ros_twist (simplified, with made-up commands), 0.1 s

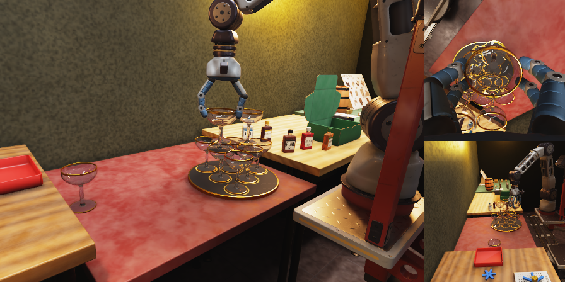R 662 220 271, -1 0 -100, 65 76 0, 75, tips 19 -47 147, 18 44 147, -18 43 146, -18 -47 146. Camera 100 741 412, 72 -63 -28, -65 -76 5

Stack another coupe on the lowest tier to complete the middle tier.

twist: {linear: {x: 0.052, y: -0.212, z: 0.017}, angular: {x: 0.00, y: 0.00, z: 0.00}}
gripper: {position: 0.060}
thumb: {thumb_x: 0.000, thumb_y: 0.000, thumb_z: 0.000}
index: {index_x: 0.000, index_y: 0.000, index_z: 0.000}
middle: {middle_x: 0.000, middle_y: 0.000, middle_z: 0.000}
ring: {ring_x: 0.000, ring_y: 0.000, ring_z: 0.000}
